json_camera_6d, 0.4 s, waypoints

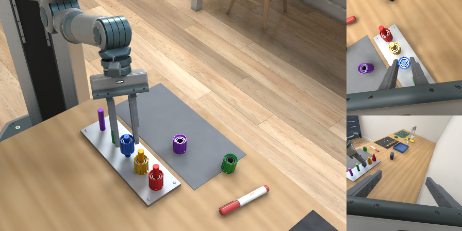R -518 -76 769, 73 69 0, -49 52 -71, 128. L -113 59 1038, 9 94 33, -97 15 -18, 34. Camera 839, 2 -71 -70
{"right": {"position": [-0.518, -0.076, 0.769], "rotation": [0.485, -0.512, -0.709, -0.486, 0.516, -0.706], "gripper": 0.128}, "left": {"position": [-0.113, 0.059, 1.038], "rotation": [0.224, 0.308, -0.925, -0.971, 0.154, -0.184], "gripper": 0.034}}

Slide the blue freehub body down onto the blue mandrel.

{"right": {"position": [-0.518, -0.076, 0.769], "rotation": [0.485, -0.513, -0.708, -0.486, 0.515, -0.706], "gripper": 0.128}, "left": {"position": [-0.114, 0.074, 1.054], "rotation": [0.224, 0.300, -0.927, -0.971, 0.153, -0.185], "gripper": 0.049}}
